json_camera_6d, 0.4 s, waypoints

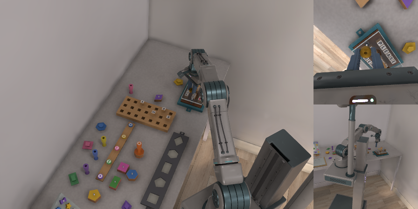R 183 -80 1771, -4 66 75, -57 -63 52, 24. Base. Camera 1413, 5 -66 -75
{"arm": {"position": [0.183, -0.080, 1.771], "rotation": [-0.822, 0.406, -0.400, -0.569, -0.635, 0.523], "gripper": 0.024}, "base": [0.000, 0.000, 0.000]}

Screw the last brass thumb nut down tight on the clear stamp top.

{"arm": {"position": [0.189, -0.084, 1.775], "rotation": [-0.817, 0.412, -0.404, -0.576, -0.631, 0.520], "gripper": 0.000}, "base": [0.000, 0.000, 0.000]}
